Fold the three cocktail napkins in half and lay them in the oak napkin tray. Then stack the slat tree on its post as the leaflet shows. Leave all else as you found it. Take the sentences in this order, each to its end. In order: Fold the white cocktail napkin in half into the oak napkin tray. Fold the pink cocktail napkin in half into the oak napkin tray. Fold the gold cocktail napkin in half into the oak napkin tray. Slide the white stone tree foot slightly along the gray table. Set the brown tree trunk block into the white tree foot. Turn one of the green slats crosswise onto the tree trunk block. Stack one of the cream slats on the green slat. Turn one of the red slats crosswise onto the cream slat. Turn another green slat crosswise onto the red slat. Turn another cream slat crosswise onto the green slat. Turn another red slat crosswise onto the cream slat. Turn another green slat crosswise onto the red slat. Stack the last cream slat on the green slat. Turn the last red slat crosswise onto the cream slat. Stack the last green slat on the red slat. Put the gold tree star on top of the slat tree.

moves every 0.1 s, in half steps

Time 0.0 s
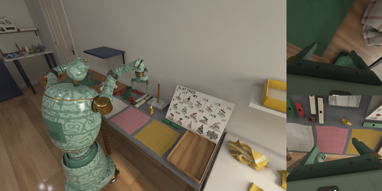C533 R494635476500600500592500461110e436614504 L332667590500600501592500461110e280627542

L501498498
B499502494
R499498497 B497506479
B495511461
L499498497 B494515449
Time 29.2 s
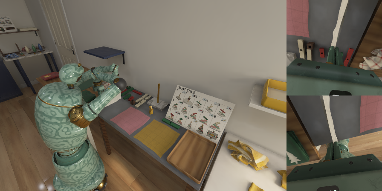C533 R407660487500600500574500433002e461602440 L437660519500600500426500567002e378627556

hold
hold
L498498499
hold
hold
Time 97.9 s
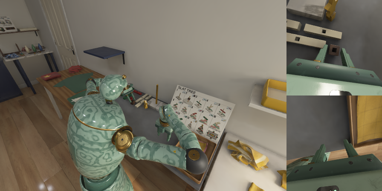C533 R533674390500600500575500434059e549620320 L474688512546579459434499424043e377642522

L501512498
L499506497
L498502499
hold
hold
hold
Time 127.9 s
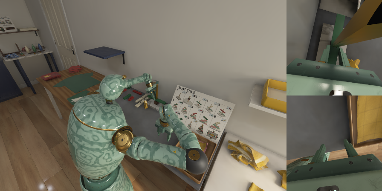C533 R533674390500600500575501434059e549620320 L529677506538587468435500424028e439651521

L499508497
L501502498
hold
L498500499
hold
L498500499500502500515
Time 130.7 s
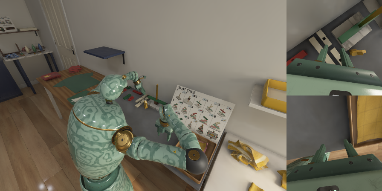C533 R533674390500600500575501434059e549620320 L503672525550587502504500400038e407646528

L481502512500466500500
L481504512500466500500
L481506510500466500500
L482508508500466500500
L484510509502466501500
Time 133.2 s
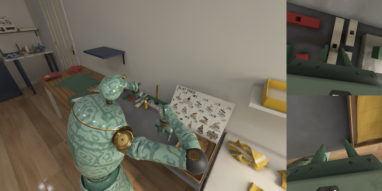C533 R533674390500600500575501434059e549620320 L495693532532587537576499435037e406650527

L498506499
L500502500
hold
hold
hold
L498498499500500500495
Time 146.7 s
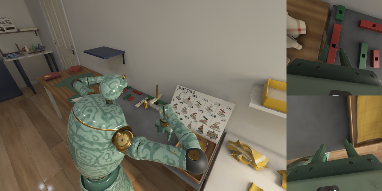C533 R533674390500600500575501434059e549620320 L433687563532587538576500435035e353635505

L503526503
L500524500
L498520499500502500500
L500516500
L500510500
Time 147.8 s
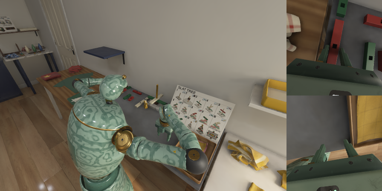C533 R533674390500600500575500434059e549620320 L434694564533587538576500435030e354635506

L500500500500500500495
L500500500
L500500500500500500495
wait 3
L500480500
L500456500
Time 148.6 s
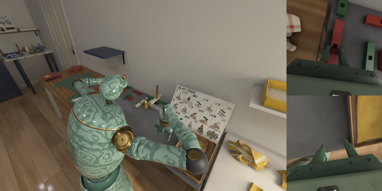C533 R533674390500600500575500434059e549620320 L434693564533587538576500435028e354635506

L503428497500502500500
L511412493500506500500
L530412483500514500500
L548420475500524500500
L561428467500532500500
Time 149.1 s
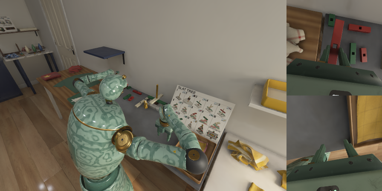C533 R533674390500600500575500434059e549620320 L439672561536587534569500427028e356634508

L567434463498534499500
L570442462498536499500
L570448462500536500500
L570450462501536498500
L570450460501536498500
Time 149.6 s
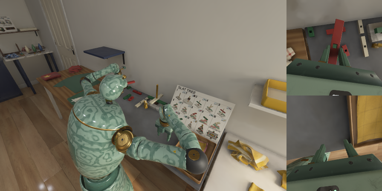C533 R533674390500600500575500434059e549620320 L458657551545587521542500409028e369635517

L568448461501536498500e564492534
L567446463500536500500
L566444465500534500500
L566448465500534500500
L565450464501536498500
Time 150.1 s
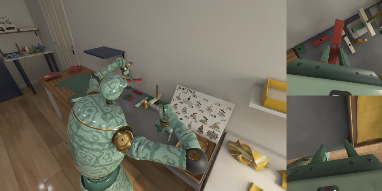C533 R533674390500600500575500434059e549620320 L475643541549587505511500401028e388633525

L564450466501536498500
L565454464501536498500
L567462463500536500500
L570468460500534500500
L572476456501534498500
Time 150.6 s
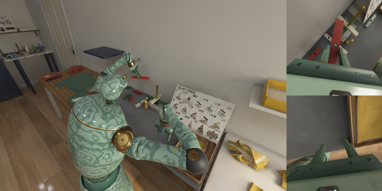C533 R533674390500600500575500434059e549620320 L493633532548587488477499403028e409627528

L574484451501534498500
L576490449499534497500
L580494446501534498500
L579498444501532498500
L579498442501530498500
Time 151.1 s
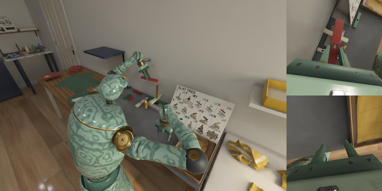C533 R533674390500600500575500434059e549620320 L514630518542587474448500415028e432624523

L575498442501526498500
L560502452500518500500
L543504465500510500500
L527506478501506498500
L516504487501504498500
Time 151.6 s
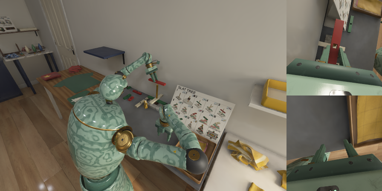C533 R533674390500600500575500434059e549620320 L529631507538587467435500424028e447622516

L507502494
hold
hold
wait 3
L499502497
L498504495
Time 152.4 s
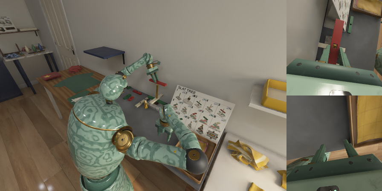C533 R533674390500600500575501434059e549620320 L530632506538587467435500424028e448623516

L498508495
L497508497
L499510497498502499500
L499510497
L498510499
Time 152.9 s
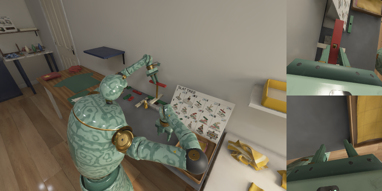C533 R533674390500600500575501434059e549620320 L529635506538586466434499425028e447625517

L498510499
L498510499
L500510500
L500508500
L498506499
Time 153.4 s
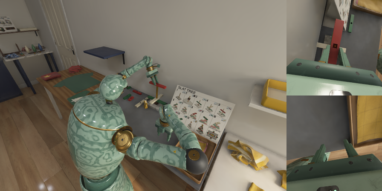C533 R533674390500600500575501434059e549620320 L530638506538586466434499425028e447627517

L498504499
hold
hold
hold
L498504499
L498512499
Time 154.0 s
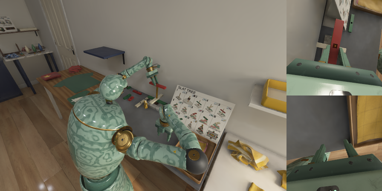C533 R533674390500600500575501434059e549620320 L530639506538586466434499425028e446628518

L498522499
L498528499
L499530497
L498530499
L498532499
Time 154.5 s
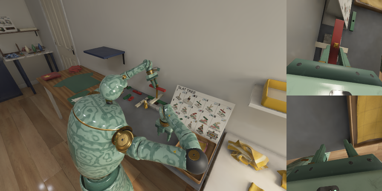C533 R533674390500600500575501434059e549620320 L529646506538586466434499425028e445633519

L498532499
L498532499
L499530497
L498530499
L498530499
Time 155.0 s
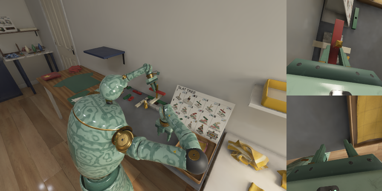C533 R533674390500600500575501434059e549620320 L529655505538586466434499425028e443639520

L498532499
L500532500
L498530499
L498530499
L498530499
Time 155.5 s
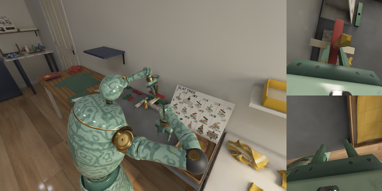C533 R533674390500600500575501434059e549620320 L529664506538586466434500425028e442644521

L499528497
L499524497
L498518499
L498514499502500501500
L498508499
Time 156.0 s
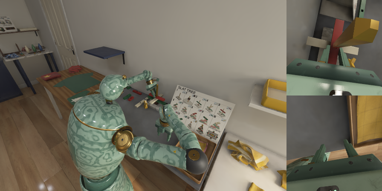C533 R533674390500600500575501434059e549620320 L529670506538587467434500425028e441648521

hold
hold
hold
L499500497500500500515
hold
hold
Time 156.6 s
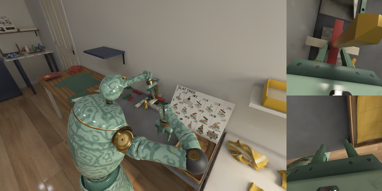C533 R533674390500600500575501434059e549620320 L529671505538587467434500425043e441648521

L500498500
hold
hold
hold
L489484507
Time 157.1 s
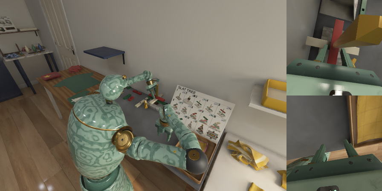C533 R533674390500600500575501434059e549620320 L529670506537587467434500425043e441648521

L479466511
L466450505
L457444488
L449452466
L444466445501500503497
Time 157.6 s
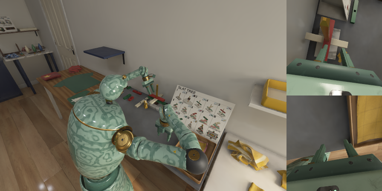C533 R533674390500600500575501434059e549620320 L519659502538587468435501424043e434643524

L442482432
L449490425501500503500
L479498420
L512504415500500504500
L536508415500500504500
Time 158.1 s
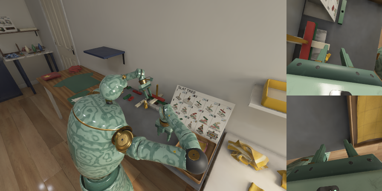C533 R533674390500600500575500434059e549620320 L514658482536588469435500424040e432640525

L544510421501500503500
L549510424
L552510428502500501500
L557514432
L563516434
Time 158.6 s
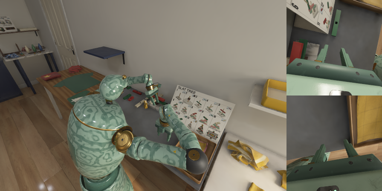C533 R533674390500600500575500434059e549620320 L528661463534589471435500424040e450639516

L565522439
L566528443
L563536446
L561542450
L557552455
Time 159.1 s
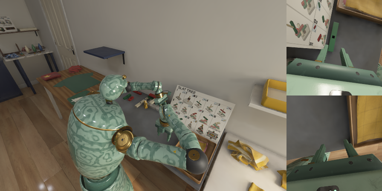C533 R533674390500600500575500434059e549620320 L545670449534589471435500424040e466642503

L550558463
L533554474
L518544485
L508530495
L503520497
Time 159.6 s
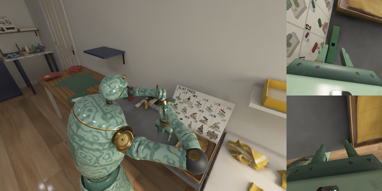C533 R533674390500600500575500434059e549620320 L552682444535589471435500424040e472649495

L501510498
hold
hold
L500506500500500500497
L504516501500500500495
L504526500
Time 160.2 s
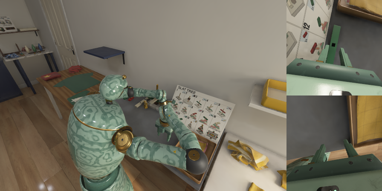C533 R533674390500600500575501434059e549620320 L552684444535589471435500424035e472651495

L504530500
L503530499
L500528500
L498522499
L500516500
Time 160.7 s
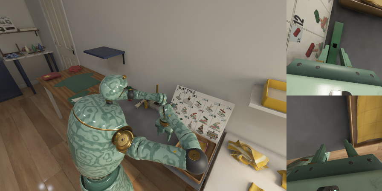C533 R533674390500600500575501434059e549620320 L553692444535589470435500424035e471656494

L500510500
L498508499
hold
hold
hold
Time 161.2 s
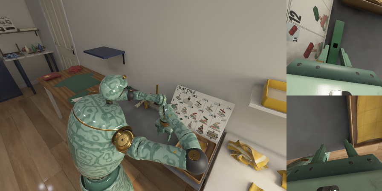C533 R533674390500600500575501434059e549620320 L553694444535589471435500424035e471657493

L500498500500500500495
hold
L498498499500500500495
hold
L498500499500500500495
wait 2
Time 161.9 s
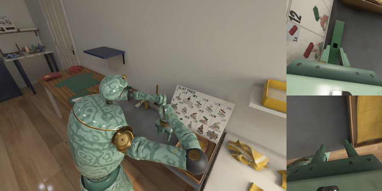C533 R533674390500600500575501434059e549620320 L553694444535589470435500424028e471657493

hold
L501480498
L500456494
L500426494
L496408499500498500500
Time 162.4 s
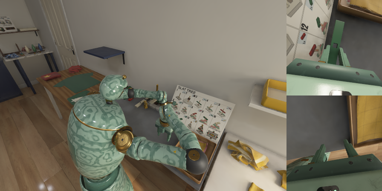C533 R533674390500600500575501434059e549620320 L553683443535589471435500424027e472652493

L489402511500488500500
L482408521500478500500
L476418531500472500500
L470428534499468502500
L469436538499466502500
